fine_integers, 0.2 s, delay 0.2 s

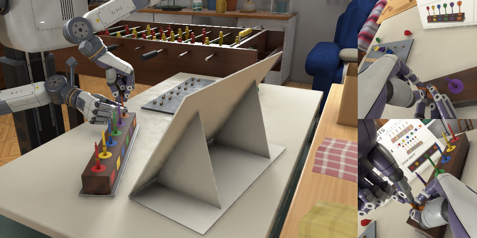R 419 -5 73, 62 74 -28, 77 -64 0, 0, tips 15 37 124, 16 54 126, 7 44 66, -10 41 59, -22 41 54. L 417 -3 110, 0 0 -100, -61 -79 0, 0, tips 15 -38 125, 17 -54 126, 6 -44 73, -10 -40 65, -22 -39 59. Base. Camera 1149 -628 448, -58 71 -40, 77 63 0
41860,-496,7315,-19680,-9127,-14784,0,1497,3680,12368,1646,5352,12572,651,4444,6625,-985,4129,5906,-2184,4076,5391,41741,-268,10994,-29739,10118,-21,0,1501,-3766,12454,1657,-5394,12568,620,-4395,7304,-967,-4045,6516,-2155,-3925,5862,0,0,0

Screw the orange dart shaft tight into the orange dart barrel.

41906,-472,7301,-19629,-9140,-14791,52,1510,4178,12211,1729,4827,12400,652,4455,6627,-992,4149,5941,-2153,4077,5406,41811,-240,10966,-27916,14405,-21,11,1601,-4966,12054,1757,-4394,12168,621,-4397,6870,-963,-4040,6077,-2013,-4030,5500,-1,1,0
